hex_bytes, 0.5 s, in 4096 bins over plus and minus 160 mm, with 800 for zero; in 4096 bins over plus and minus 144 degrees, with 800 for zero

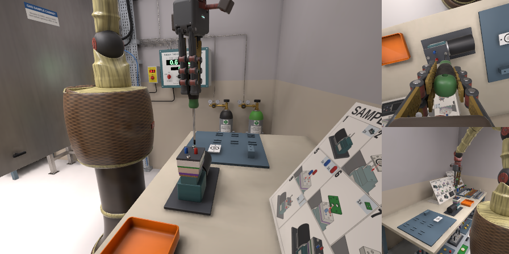R 6 33 485, -1 100 0, 43 0 90, 30. Camera 336, -1 28 96, 100 3 0

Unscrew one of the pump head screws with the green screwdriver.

8138077E7800800800FFC
